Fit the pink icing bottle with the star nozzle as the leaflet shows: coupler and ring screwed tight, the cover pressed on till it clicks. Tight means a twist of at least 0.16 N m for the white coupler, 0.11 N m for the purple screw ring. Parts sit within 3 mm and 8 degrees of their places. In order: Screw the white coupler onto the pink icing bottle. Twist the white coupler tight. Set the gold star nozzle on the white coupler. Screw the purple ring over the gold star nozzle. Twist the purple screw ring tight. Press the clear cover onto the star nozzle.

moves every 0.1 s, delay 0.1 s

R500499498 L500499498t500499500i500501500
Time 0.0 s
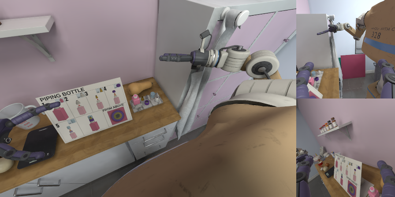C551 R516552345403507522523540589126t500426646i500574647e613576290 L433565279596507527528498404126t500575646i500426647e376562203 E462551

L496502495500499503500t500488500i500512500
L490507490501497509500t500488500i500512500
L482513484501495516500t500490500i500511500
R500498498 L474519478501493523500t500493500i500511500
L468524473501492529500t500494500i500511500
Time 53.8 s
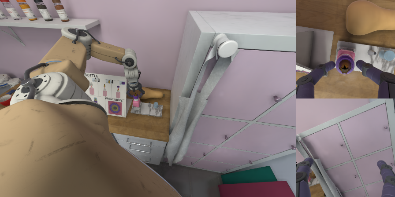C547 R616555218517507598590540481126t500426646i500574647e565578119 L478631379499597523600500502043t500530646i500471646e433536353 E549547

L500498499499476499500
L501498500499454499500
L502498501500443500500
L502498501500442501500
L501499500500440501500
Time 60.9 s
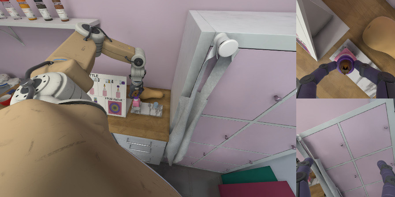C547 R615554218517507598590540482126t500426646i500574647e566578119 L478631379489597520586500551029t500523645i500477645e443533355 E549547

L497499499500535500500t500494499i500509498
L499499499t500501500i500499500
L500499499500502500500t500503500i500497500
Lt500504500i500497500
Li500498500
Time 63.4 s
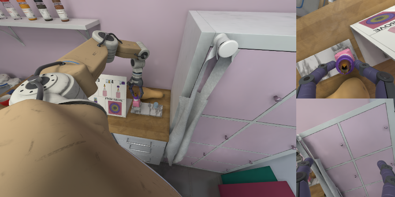C547 R615554218517507598590540481126t500426646i500574647e565578119 L478631380488597481415500553033t500524647i500474647e456539356 E549547

Lt500477490i500534485e502497500
L499498499t500477490i500534484
Li500534485
hold
hold
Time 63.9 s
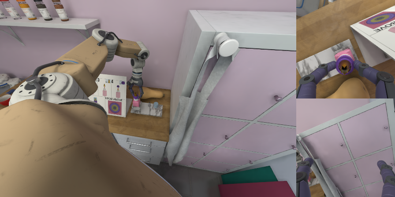C547 R615554218517507598590540481126t500426646i500574647e565578119 L478631380488597481415500553029t500522645i500476646e456538356 E549547

hold
L500498498
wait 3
L500499498500514500500
L501500498500531500500
L501499498500545500500
L501499497500554500500
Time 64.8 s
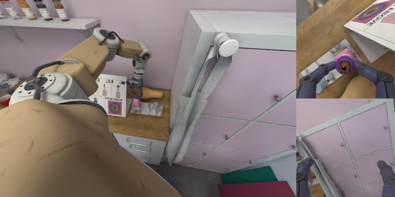C547 R615554218517507598590540481126t500426646i500574647e566578119 L478631380483597485435500576029t500522645i500476646e457537356 E549547

L500499496500559500500
L500499496500562500500e492487500
L499499496500562500500e486490500
L499499496500561500500e480497499
Re503501499 L498500496500559500500e473503499
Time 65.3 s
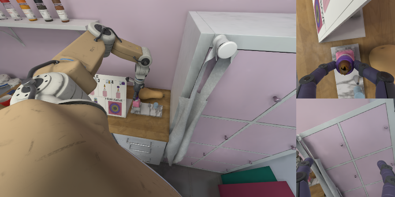C547 R615555218517507598590540481126t500426646i500574647e565578119 L478632379479597509537500593029t500522645i500476646e454533356 E549547

L498499497500556500500e471507498
L499499498500542500500
L498499499500528500500
L499499498500517500500
L500499499500498500500
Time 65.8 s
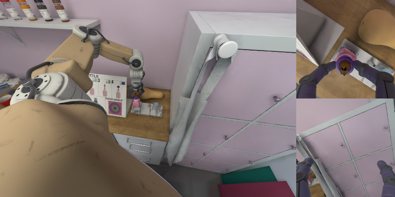C547 R615555218517507598590540481126t500426646i500574647e565578119 L478632379491597521592500540029t500522645i500476646e442535355 E549547

hold
hold
hold
hold
L499498499500507500500
L499498499500513500500
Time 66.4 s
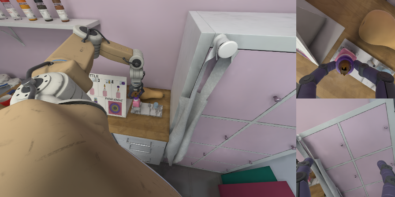C547 R615555218517507598590540481126t500426646i500574647e565578119 L478632379490597521590500545029t500522645i500476646e442535355 E549547

L499499498500516500500e488505498
L499499498500516500500
L499498499500510500500
hold
hold
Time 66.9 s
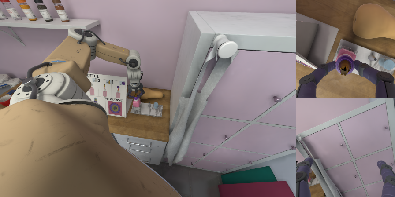C547 R615555218517507598590540481126t500426646i500574647e565578119 L478632379495597522597500523029t500522645i500476646e438536354 E549547

Lt500483494i500527490
Lt500494498i500510497
Lt500501500i500499500
Lt500503500i500497500
L499499499t500504500i500496500
Lt500507500i500494500
Lt500506500i500496500
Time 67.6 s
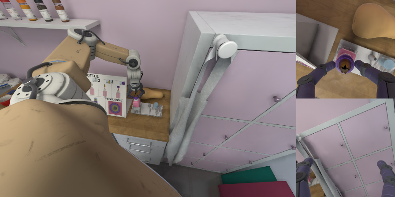C547 R615555218517507598590540481126t500426646i500574647e565578119 L478632379495597522597500522038t500527646i500472646e438536354 E549547

Li500498500
R499499499 L499497499t500502500i500499500
L499489499
L500479499500499499500
L502468499501493496500
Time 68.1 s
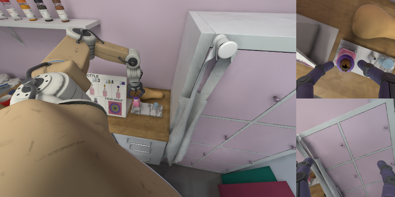C547 R615555218517507598590540481126t500426646i500574647e565578119 L478629379495597522598500522047t500532646i500468646e437536354 E549547

L506463499501484491500
L518466499501473485500
L533474500500464481500
L545490501498457477500
L550506501496454475500e517503505
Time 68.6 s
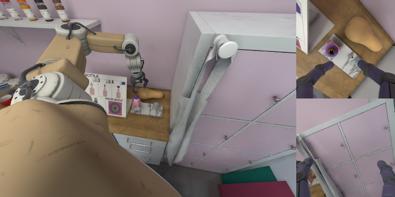C547 R616555218517507598590540481126t500426646i500574647e565578119 L489614380509597524576478562047t500532646i500468646e433532353 E549547

L548521500493453473500e516511505
L542532500490453472500e511519504
L530542499488454472500e503526501
L520546500487458473500
L511544500487463475500
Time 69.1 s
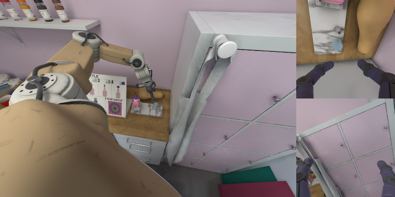C547 R615555218517507598590540481126t500426646i500574647e565578119 L511630380532591526490476597047t500532646i500468646e440539355 E549547

L504538500488470479500
L500529499492480486500
L498521499495489491500
L498512499498495495500
hold
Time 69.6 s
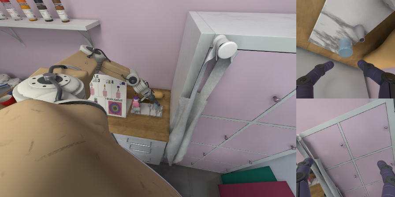C547 R615555218517507598590540481126t500426646i500574647e565578119 L514646380545585527449500586047t500532646i500468646e439551353 E549547

hold
hold
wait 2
L500500500
hold
hold
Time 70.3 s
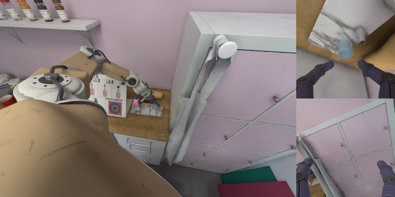C547 R615555218517507598590540481126t500426646i500574647e565578119 L514647380546585527449500586047t500532646i500468646e439552353 E549547

hold
Re505504499 L499508499e502508500
L498517499
L499520499
L499517500500499500500t500494500i500506500
L499512499t500488500i500512500
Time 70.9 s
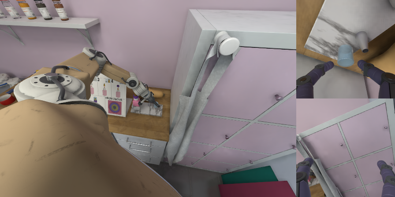C547 R615553218517507598590540481126t500426646i500574647e566577119 L514651380546585527449500586047t500532646i500468646e440554353 E549547

L499505499t500488500i500512500
L499500499t500498499i500504499
Lt500492497i500514495
Lt500483493i500526489
Lt500477490i500532485
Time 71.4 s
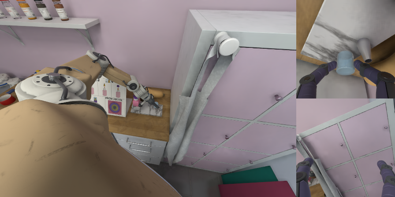C547 R615553218517507598590540481126t500426646i500574647e566577119 L514655380546585527448500586030t500524646i500477646e442556353 E549547

L499497499
L499489499t500477491i500532486
L499477500500498500500
L498464499498489502500
L497455498496480503500
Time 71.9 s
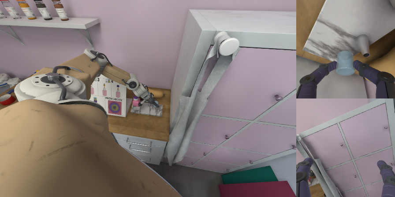C547 R615553218517507598590540481126t500426646i500574647e566577119 L514650380545585528447500585028t500522645i500478646e440554353 E549547

L491446498497473503500
L483444498498470503500
L473446498499468503500e506474503
L464451499500467503500e505477504
L457460499501468502500e502479501
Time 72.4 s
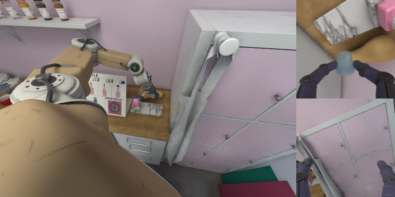C547 R615553218517507598590540481126t500426646i500574647e566577119 L506624379526588540415501552028t500522645i500477646e438542354 E549547

Re501499500 L454472499502470501500e499480499
L456482499503474501500e500479499
L460491498503478501500e501480499
L469499499503483500500e503484499
L478503499503487500500e503490500
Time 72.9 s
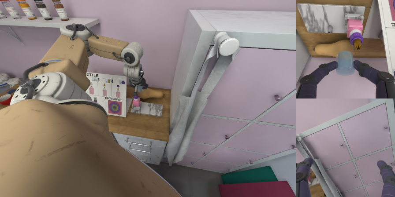C547 R615554218517507598590540481126t500426646i500574647e566577119 L484612379503586551400500506028t500522645i500477646e436532353 E549547

L487503499501492501500
hold
hold
hold
L498504500
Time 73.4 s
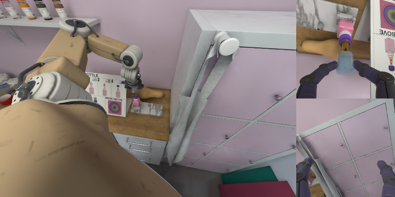C547 R616553218517507598590540481126t500426646i500574647e566577119 L478612379496585553400500493028t500522645i500477646e436529353 E549547

L498510500
L498515500
L499517500
L500514499
L499511499
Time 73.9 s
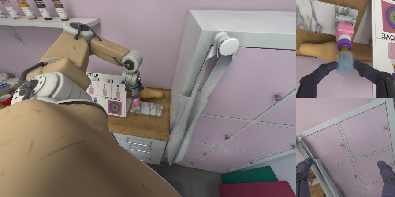C547 R616553218517507598590540481126t500426646i500574647e566577119 L478619379496585553400499493028t500522645i500477646e438532354 E549547

L499507499
L499505499
L499504499
L499504499
L499504499
